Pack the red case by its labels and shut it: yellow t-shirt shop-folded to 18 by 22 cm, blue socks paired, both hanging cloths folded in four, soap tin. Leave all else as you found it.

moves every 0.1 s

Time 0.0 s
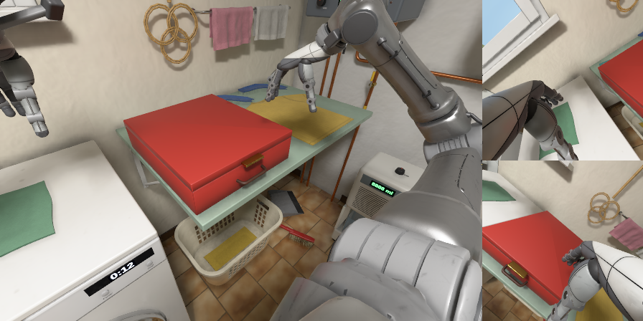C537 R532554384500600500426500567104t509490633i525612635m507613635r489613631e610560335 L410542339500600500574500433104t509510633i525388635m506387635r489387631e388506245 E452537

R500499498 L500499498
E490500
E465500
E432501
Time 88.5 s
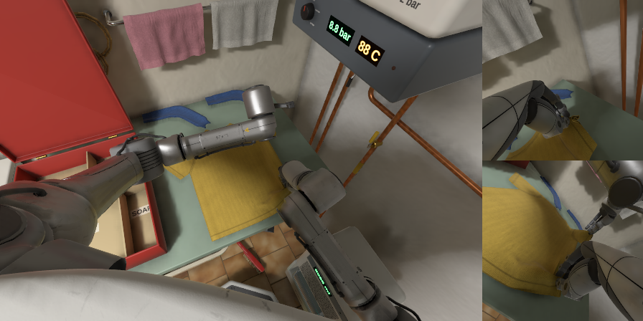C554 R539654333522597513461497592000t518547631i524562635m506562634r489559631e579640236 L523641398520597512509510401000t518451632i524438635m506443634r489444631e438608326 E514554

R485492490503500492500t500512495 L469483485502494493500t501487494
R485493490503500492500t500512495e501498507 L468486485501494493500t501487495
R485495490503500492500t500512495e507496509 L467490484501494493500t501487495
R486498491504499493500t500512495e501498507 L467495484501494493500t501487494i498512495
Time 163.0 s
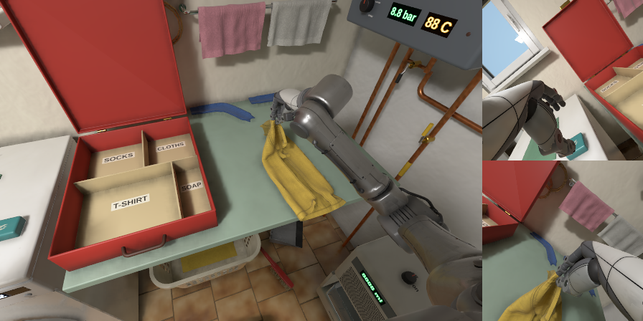C546 R531603392490596527465471589000t519550632i526561637m506553633r489552631e597613306 L362597305487591540528542414070t512492634i525406636m507406636r489406632e357514192 E488546

R515493466511500505500t502518491
R516496465511500505500t502518491
R515500466511500504500t502519492m500497499
R514503467511500504500t502519492
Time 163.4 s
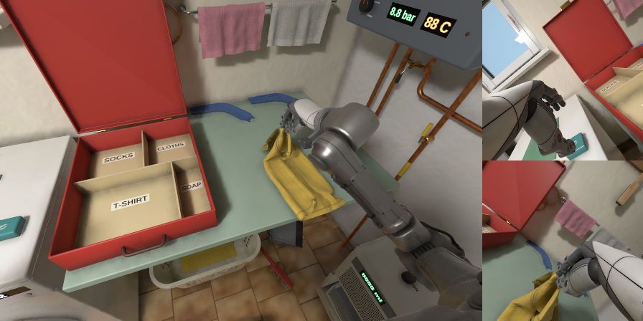C546 R537601379483589543468454583000t519549632i526561637m506553633r489552631e604622289 L362597305486591540528542414070t512492634i525406636m507406636r489406632e357514193 E488546

R514506467511500504500t502519491
R514508468511500505500t502519491m500496498
R514511469511500505500t502519491
R513514470511500504500t502519491
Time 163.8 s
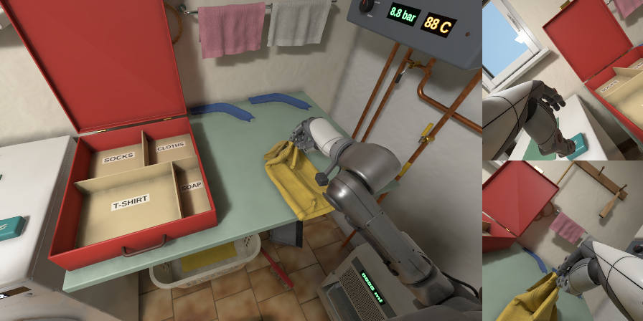C546 R542603366478579557471439574000t519550632i526562637m507553633r489552631e606631265 L362597305487591540528542414070t512492634i525406636m507406636r489406632e357514193 E488546

R512516472511500504500t502519491
R511519474511500505500t502519491
R510522476510500505500t502519491
R510524478509500504500t502519491
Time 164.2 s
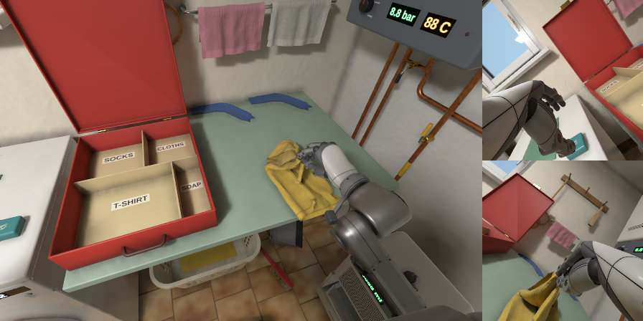C546 R546611355473567569476426563000t519550632i526562637m507553633r489552631e601636236 L362597305487591540528542414070t512492634i525406636m507406636r489406632e357514193 E488546

R509524481507500503500t502519491
R507524485505500502500t502519491
R504516491t502519491
Rt502519491
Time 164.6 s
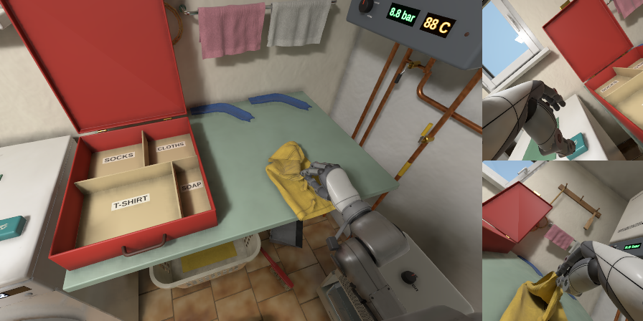C546 R549619349472561574478421557000t519550632i526562637m507553633r489552631e596636220 L362597306486591540528542414070t512492634i525406636m507406636r489406632e357514193 E488546

R502501499t502519491
Rt502519491
Rt502519491
Rt502519491
Rt502519491
Rt502519491
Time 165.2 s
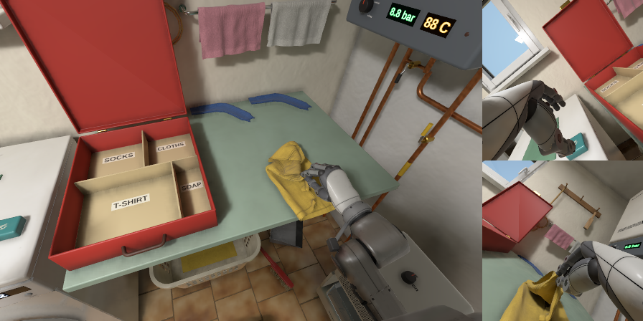C546 R549620349472561574478421557000t519550632i526562637m507553633r489552631e597636220 L362597305486591540528542414070t512492634i525406636m507406636r489406632e357514193 E488546

R499501495500502500500t502519491
R496504488500505500500t502519491
R495507483500507500500t502519491
R495509483500508500500t502519491
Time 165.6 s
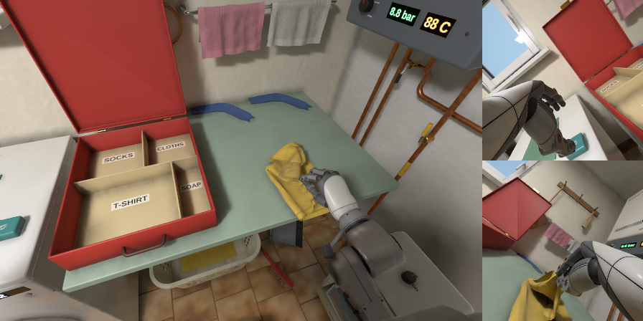C546 R548622345477561575481421558000t519550632i526562637m507553633r489552631e587637213 L362597305486591540528542414070t512492634i525406636m507406636r489406632e357514193 E488546

R495511484499508500500t502519491e463502475
R496513486499508500500t502519491e467499477
R498514487498508500500t502519491e469497479
R499514489498507500500t502519491e468496481
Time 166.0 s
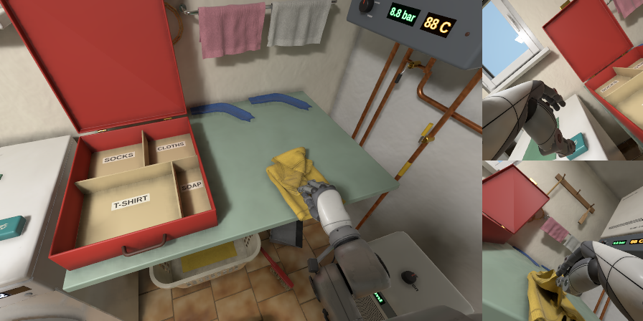C546 R546627339486563577488422562000t519550632i526562637m507553633r489552631e571637203 L362597306486591540528542414070t512492634i525406636m507406636r489406632e357514193 E488546

R499512492499506500500t502519491i496480492e471497486
R500510494499504500500t502519491e475497490
R501506496499502500500t502519491e484498494
Rt502519491e494499498
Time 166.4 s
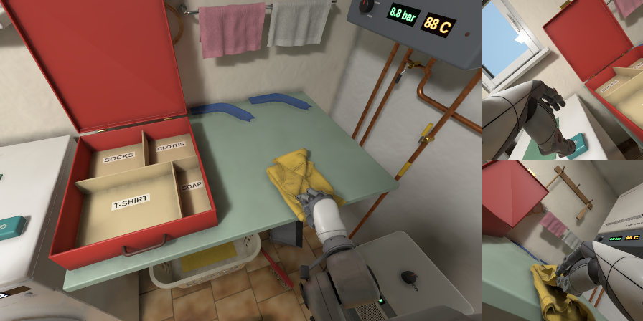C546 R546631336491564576492423564000t519550632i529560636m507553633r489552631e561636199 L362597306486591540528542414070t512492634i525406636m507406636r489406632e357514193 E488546

Rt502519491i493482493
Rt502519491
Rt502519491
Rt502519491
Rt502519491i495481492
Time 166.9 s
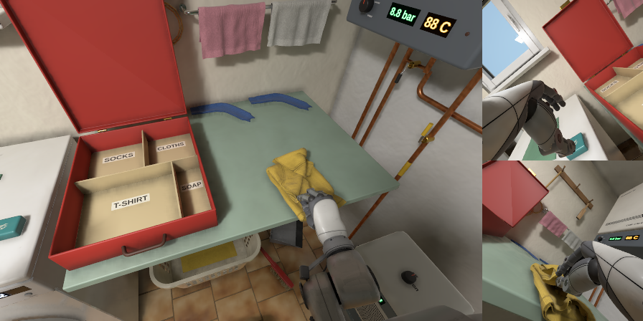C546 R546631336491564576492423564000t519550632i527561637m507553633r489552631e561636199 L362597306486591540528542414070t512492634i525406636m507406636r489406632e357514193 E488546

Rt502519491
Rt502519491
Rt502519491
Rt502519491
Rt502519491
Rt502519491
Rt502519491
Rt502519491
Rt502519491
Rt502519491
Rt502519491
Rt502519491
Rt502519491
Rt502519491
Rt502519491
Rt502519491
Rt502519491
Rt502519491
Rt502519491
Rt502519491
Rt502519491
Rt502519491
Rt502519491
Rt502519491
Rt502519491
Rt502519491
Rt502519491
Rt502519491
Rt502519491
Rt502519491
Rt502519491
Rt502519491
Rt502519491
Rt500512494i496487494m500501499r499504500
Rt498494500i498501498m500512502r499515501
Rt496478502i499515500m501517502r500519500
Rt496475502i499515499m500521502r500520500
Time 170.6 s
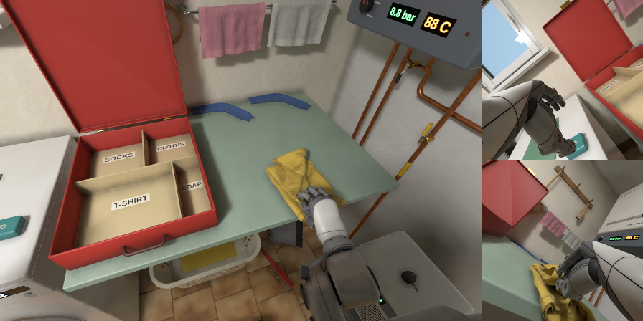C546 R546631336491564576492423564013t517538633i525568636m507566635r488567632e561636199 L362597306486591540528542414070t512492634i525406636m507406636r489406632e357514193 E488546

R501500499500501500500t496478502i499515500m500515501
Rt498491500i499505499r500507500
Rm500502500
hold
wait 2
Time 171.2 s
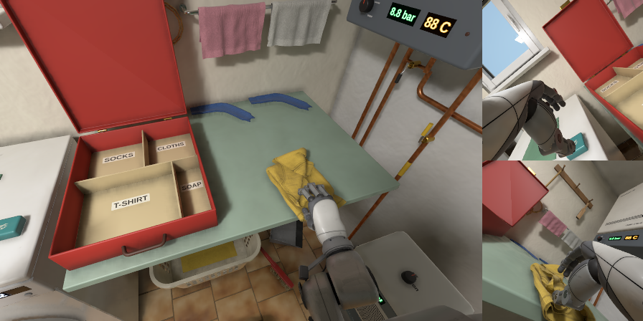C546 R546631336492564576493423564037t514524634i524577635m507577635r488577632e560636198 L362597306486591540528542414070t512492634i525406636m507406636r489406632e357514193 E488546

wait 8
R502497497
R503495494
R503495494
hold
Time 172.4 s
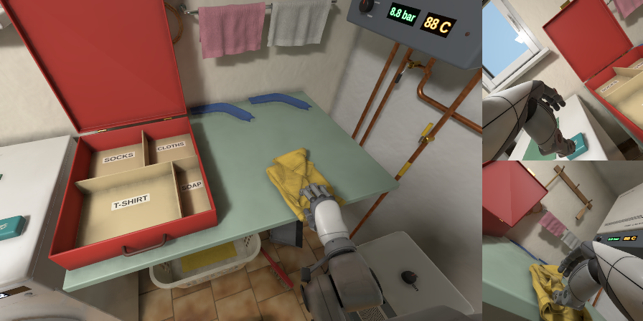C546 R546630335492564576493423564037t514524634i524577635m507577635r488577632e560635197 L362597306486591540528542414070t512492634i525406636m507406636r489406632e357514193 E488546

hold
hold
R501499499 L501497500
R501493499e504492500 L501491499e500492500
R501484499e504483500 L501483499e500483501
